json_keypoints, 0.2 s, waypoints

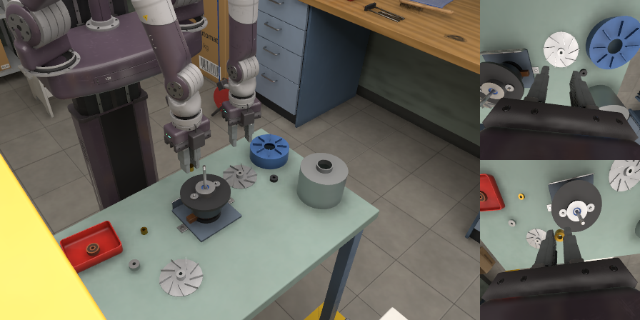R 395 -34 217, 0 -1 -100, 0 100 -1, 17. L 334 176 153, -1 0 -100, 23 97 0, 38. Base. Camera 1041 -424 886, -57 49 -66, 64 77 2
{"right": {"points": [395.4, -32.7, 336.8, 395.4, -52.2, 217.0, 395.3, -15.5, 216.6]}, "left": {"points": [334.8, 176.2, 273.1, 340.7, 204.1, 152.9, 327.2, 147.6, 153.2]}, "base": [0.0, 0.0, 0.000]}

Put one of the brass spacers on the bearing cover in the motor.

{"right": {"points": [391.9, 1.8, 335.5, 391.5, -7.5, 215.4, 391.6, 12.5, 215.5]}, "left": {"points": [332.6, 179.0, 216.6, 334.9, 207.9, 96.6, 329.6, 150.1, 96.7]}, "base": [0.1, 0.1, 0.000]}
